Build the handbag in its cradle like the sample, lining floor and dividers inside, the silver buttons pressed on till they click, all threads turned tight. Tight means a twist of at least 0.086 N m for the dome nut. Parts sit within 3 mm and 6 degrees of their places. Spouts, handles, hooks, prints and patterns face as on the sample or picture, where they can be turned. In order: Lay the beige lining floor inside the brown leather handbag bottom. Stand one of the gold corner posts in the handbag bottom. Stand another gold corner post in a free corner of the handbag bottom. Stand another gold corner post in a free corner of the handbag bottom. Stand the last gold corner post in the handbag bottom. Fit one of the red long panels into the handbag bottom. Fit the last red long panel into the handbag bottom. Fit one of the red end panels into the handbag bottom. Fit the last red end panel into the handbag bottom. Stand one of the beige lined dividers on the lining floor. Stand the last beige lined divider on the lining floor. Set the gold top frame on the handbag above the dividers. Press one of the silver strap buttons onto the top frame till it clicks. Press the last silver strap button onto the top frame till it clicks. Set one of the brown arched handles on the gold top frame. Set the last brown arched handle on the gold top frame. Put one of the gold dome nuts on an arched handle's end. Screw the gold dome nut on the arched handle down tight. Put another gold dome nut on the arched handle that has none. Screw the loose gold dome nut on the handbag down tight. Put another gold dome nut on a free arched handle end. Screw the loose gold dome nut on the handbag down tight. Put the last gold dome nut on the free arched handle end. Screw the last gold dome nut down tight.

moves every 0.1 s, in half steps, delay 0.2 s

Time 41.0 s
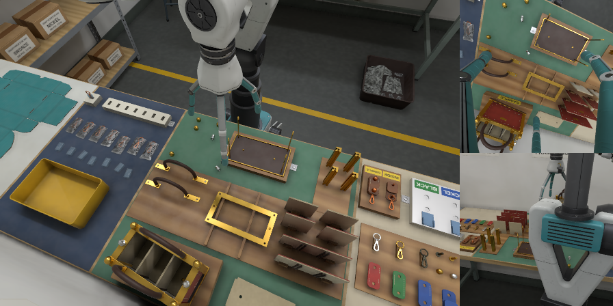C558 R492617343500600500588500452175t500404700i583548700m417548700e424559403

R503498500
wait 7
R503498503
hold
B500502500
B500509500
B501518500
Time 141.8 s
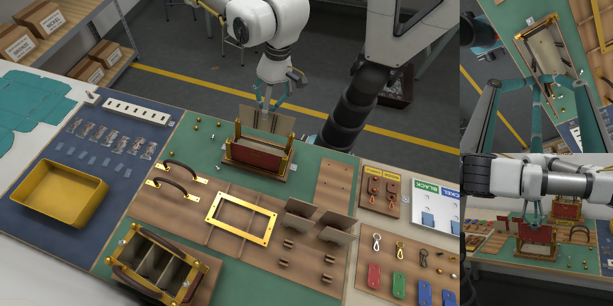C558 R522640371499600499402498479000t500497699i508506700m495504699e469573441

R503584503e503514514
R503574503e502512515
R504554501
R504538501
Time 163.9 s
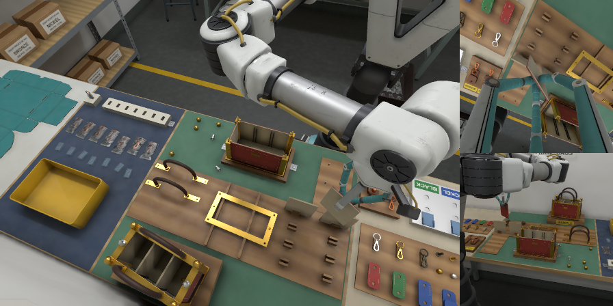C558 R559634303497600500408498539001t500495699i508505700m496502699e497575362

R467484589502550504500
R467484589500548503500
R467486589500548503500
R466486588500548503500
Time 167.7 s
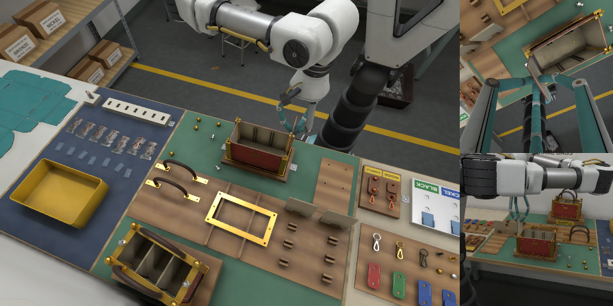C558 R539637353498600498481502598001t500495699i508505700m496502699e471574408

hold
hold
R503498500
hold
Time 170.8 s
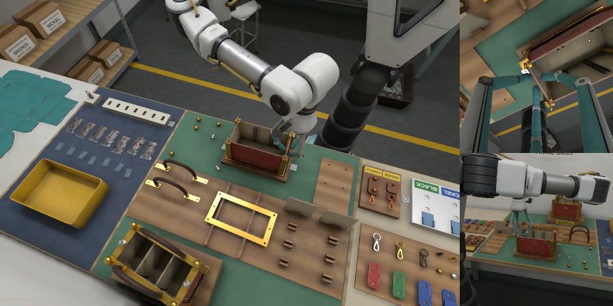C558 R538659352501600504481496598018t500485699i513508700m486508700e472583408

R504432496499510501500
R505414486499520501500
R510408460499532501500e503460464
R514418431499540501500t500497500i502502500m498501500
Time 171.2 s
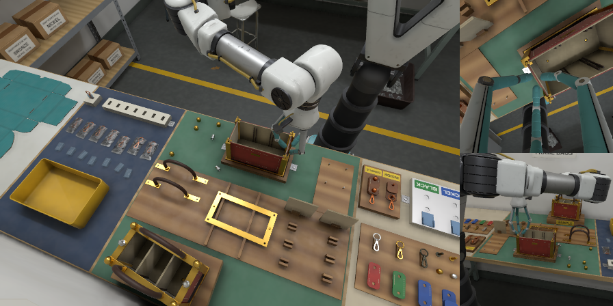C558 R538651351501600503485497599018t500485699i513507700m486508700e472580407

R518444400499542501500t500496500i503502500m497502500
R520472380499542501500
R524502370496540502500t500499500
R523522372496538502500
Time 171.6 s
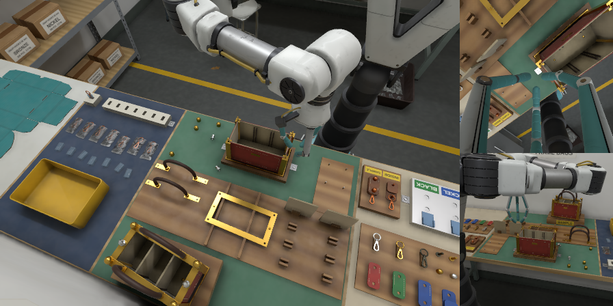C558 R540641338501600503507497600025t500481699i516509700m484509700e475576395

R520540386496534502500
R518548403496530502500
R512546427496524502500
R509536451497518500500
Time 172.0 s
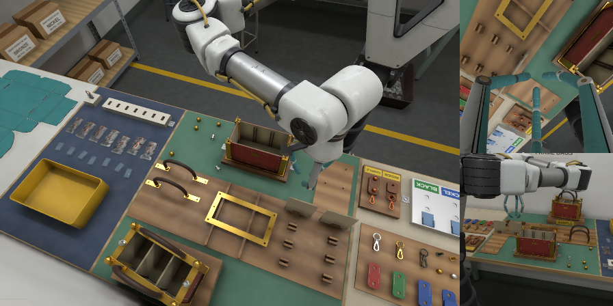C558 R543646318500600501527499596026t500481699i516509700m483510700e482579382

R506522473
hold
R503502497
R501500501499500501500
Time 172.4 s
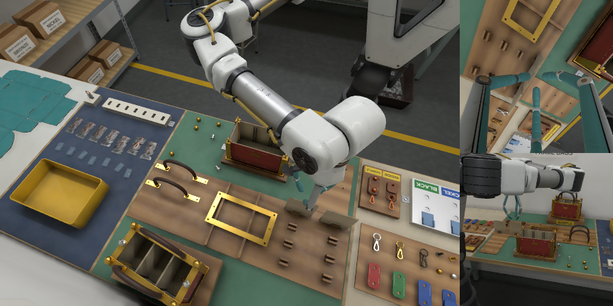C558 R544651312501600501534499594026t500481699i516510700m483510700e485581378

hold
hold
R504510501
R504526501
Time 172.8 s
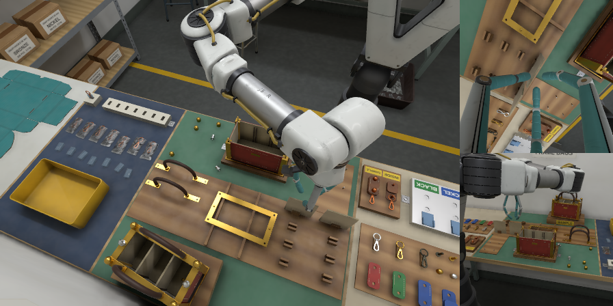C558 R544651312500600500534500594026t500481699i516510700m483510700e485582378

R504546501
R504558501
R503558500
R501548501
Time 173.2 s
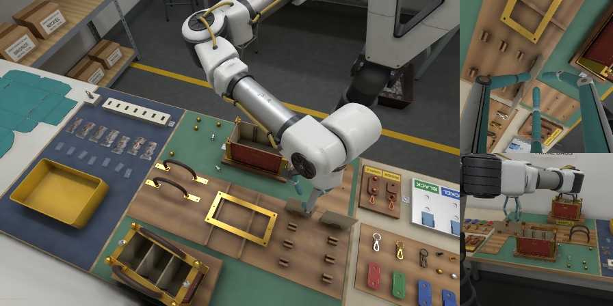C558 R544656312500600500534500594026t500481699i516510700m483510700e485583378

hold
R503514503
hold
Rt500502501i497498500m503498500
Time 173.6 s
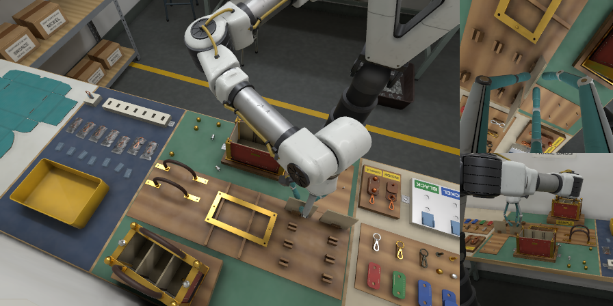C558 R544664312500600500534500594026t500481699i516510700m483510700e486587379

Rt500504501i495497500m505497500
Rt500505500i495497500
Rt500507500i495497500m505497500
Rt500506500i495497500m505497500
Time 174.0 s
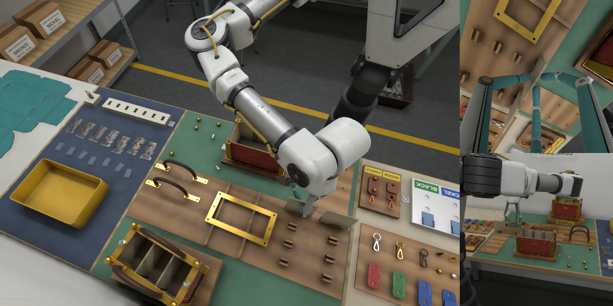C558 R544664312500600500534500594018t500484700i513507700m487507700e486588379

Rt500506500i495497500m505497500
Rt500502500i494497500m505497500
Rt500501499i499499499m505497499
Rt500504499i497498499m502498499
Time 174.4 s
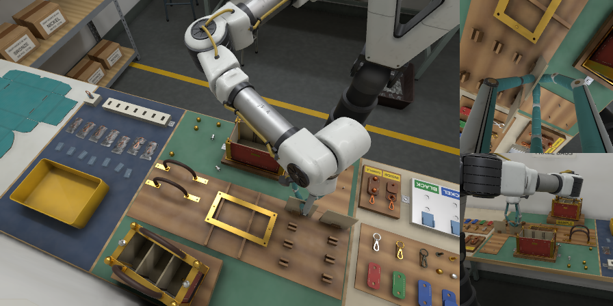C558 R544664312500600500534500594006t500490700i508505701m492505700e486588379

Rt500509497i493495497m505496497
Rt500512496i487492495m511493495
Rt500513495i485490493m515490493
hold
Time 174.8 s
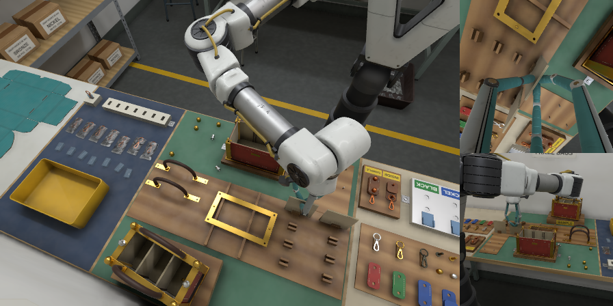C558 R544664312500600500534500594003t500491700i505504700m494504700e486588379

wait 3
R503480500
R501460501500498500500
R496436510500488500500
R490422520500474500500
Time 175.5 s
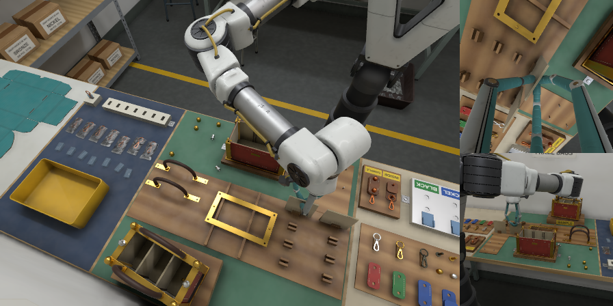C558 R544663312500600500534500594001t500492700i504504700m495504699e486587379

R480410533500458500500
R475404542500446500500
R468404550499440499500
R466408555499436499500
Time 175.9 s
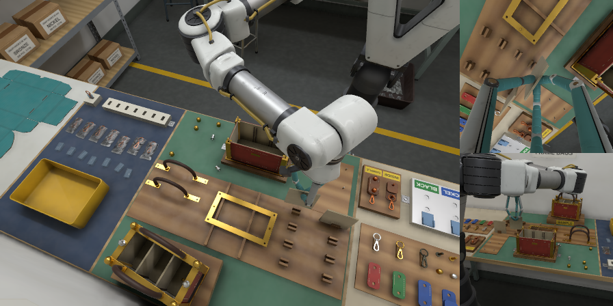C558 R542651315500600500520500598001t500492700i504504700m495504699e483582381

R462416560499436499500
R459424566501436499500e462460574
R455436573501436499500e464464581
R451446577500434500500
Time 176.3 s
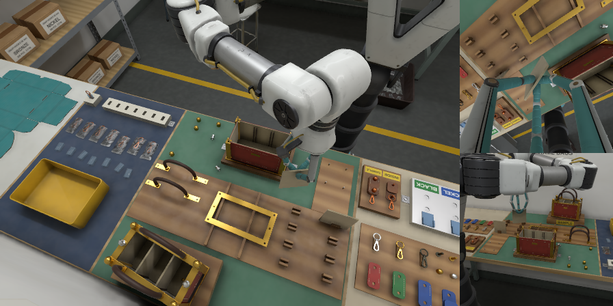C558 R536637324501600499485502599001t500492700i504504700m495504699e478575389

R447460584499434499500
R443470589499434499500
R442482590499436499500
R442494590499436499500
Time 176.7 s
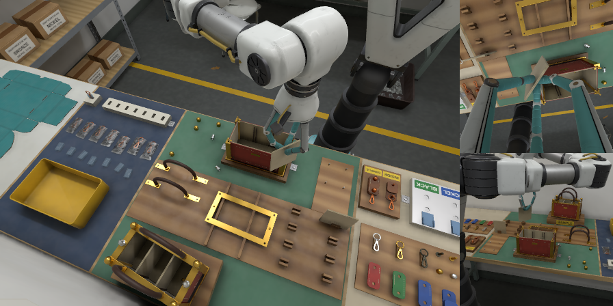C558 R528629336502600499451502587001t500492700i504504700m495504699e472570403

R443508589497436500500
R446518586500436500500
R450528579499440501500
R455532570500446500500
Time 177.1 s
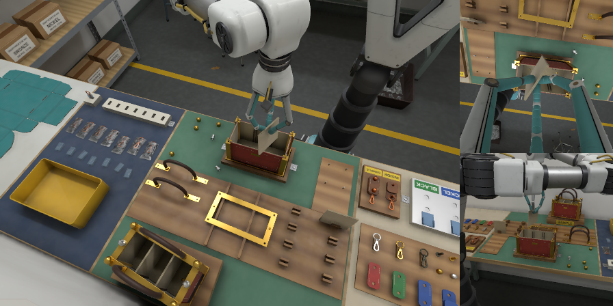C558 R517629352504600498421504562001t500492700i504504700m495504699e468569427

R466530555500456500500
R476524541500468500500
R490514523500480500500
hold
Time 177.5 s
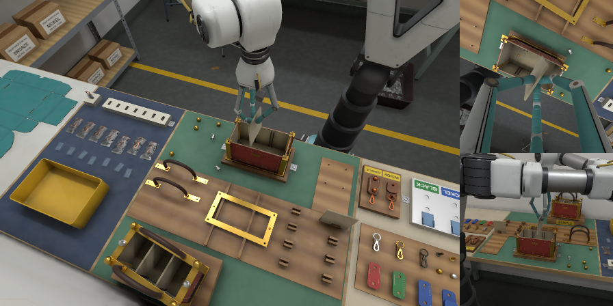C558 R511633361504600499409504541001t500492700i504504700m495504699e468569439

hold
hold
hold
R503498500500500503500i487489493m513491494
R506500500502498507500
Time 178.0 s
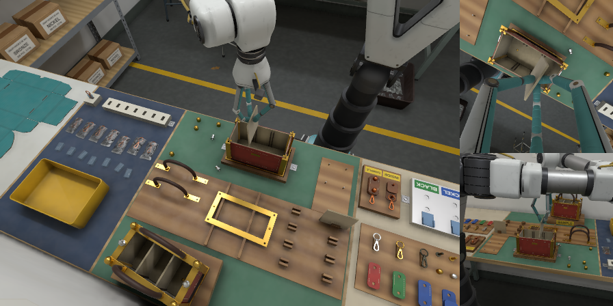C558 R510635363504600499406504535001t500492700i504504700m495504699e469569443

R507502498503496511500
R510502498505496515500
R508504497503496514500
R507506498
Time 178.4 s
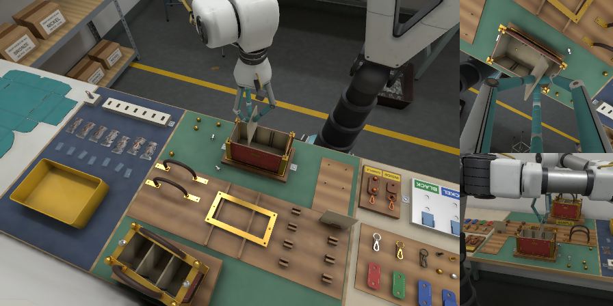C558 R509635363502600500406502534001t500492700i504504700m495504699e469570442

R506510500502498504500
R504512501501500501500
R504512501
R504512501
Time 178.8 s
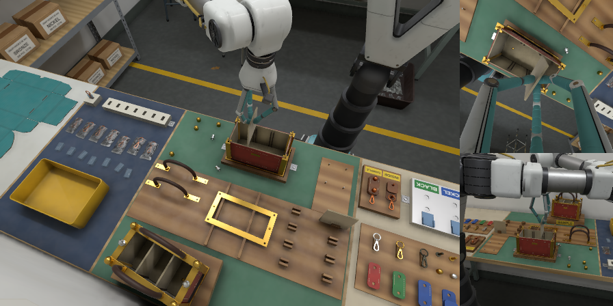C558 R510637363496600501405495532001t500492700i504504700m495504699e468570437

R504512501
R501512501
R501508501
hold
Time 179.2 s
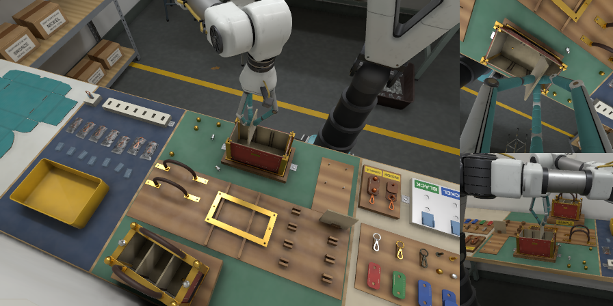C558 R510639363496600502406495532001t500492700i504504700m495504699e468571437

R503500500
hold
hold
R503514500e502498507
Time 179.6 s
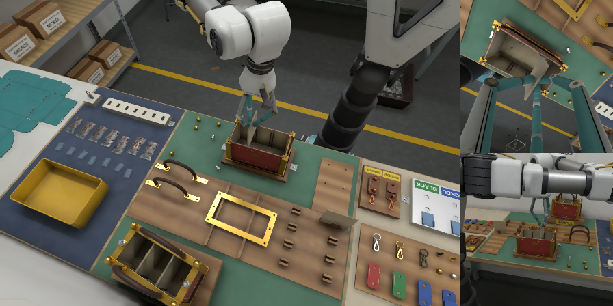C558 R510640363496600502406495532001t500492700i504504700m495504699e468571437

R504534501e500502511
R504560501
R503578503
R501580501
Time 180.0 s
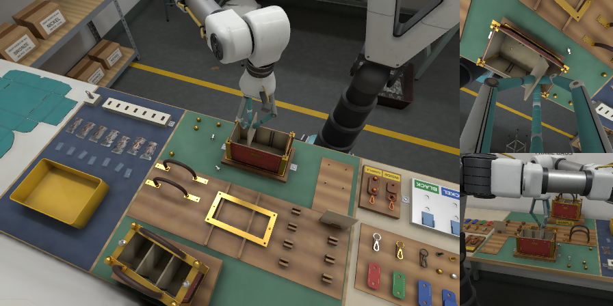C558 R510643363496600502406495532001t500492700i504504700m495504699e468571437

R501570501
R503552500
R503536500
R503520500
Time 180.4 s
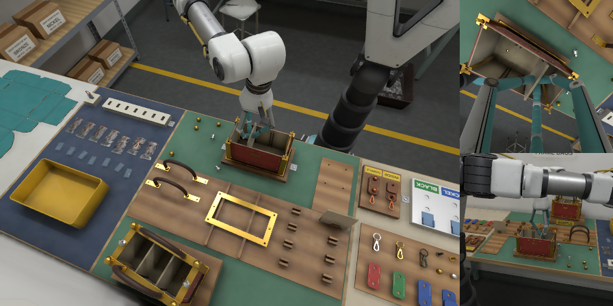C558 R510657363496600502405495532001t500492700i504504700m495504699e469576437

Rt499510497i491492496m510493496
Rt500503499i497497499m503498499
Rt500499500i501500500m499500500
Rt500499500i501500500m499500500
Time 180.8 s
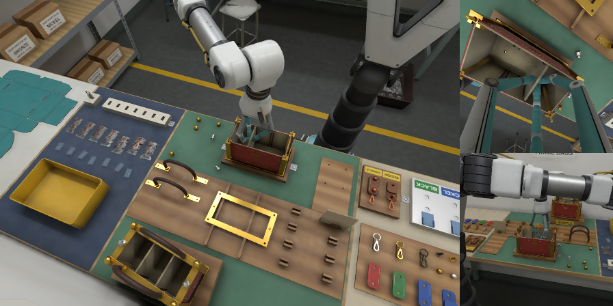C558 R510659363496600502406495532002t500491700i504504700m495504700e469577437

Rt500499500i501501500m498501500
Rt500498500i502501500
Rt500495499i507503499m495503499
hold
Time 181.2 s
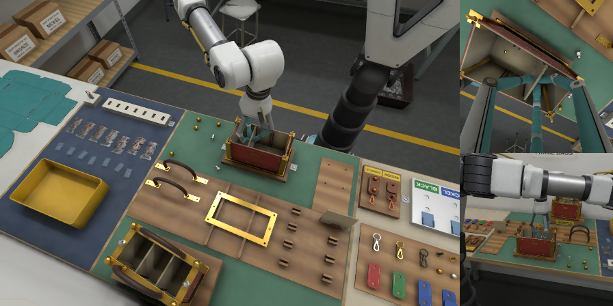C558 R510659363496600502406495532006t500489700i506505700m493505700e469577437

Rt500499500m496501500
Ri501500500
Rt500501500
hold
hold
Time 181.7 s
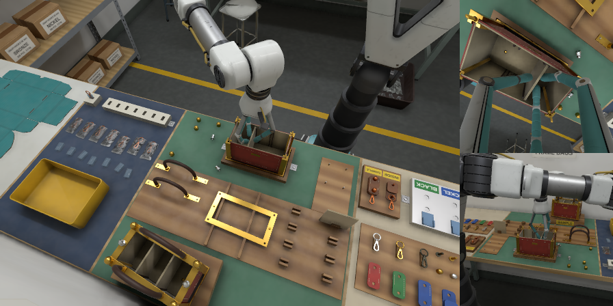C558 R510659363496600502406495532016t500486700i512508699m487507699e469577437

R503482500
R503464500500502500500
R506446497500512500500
R512438492499524501500
R522440482497534500500
R533446470497542500500t500497500i503501500m498502500
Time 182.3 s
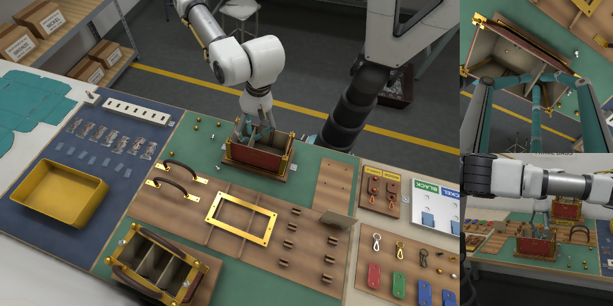C558 R510655363496600502406495534016t500486699i512507699m487507699e469575437

R543458458497546500500t500495500i504502500m496502500
R554470449499548499500m497502500e502502423
R561482442499548499500
R567490436499550499500
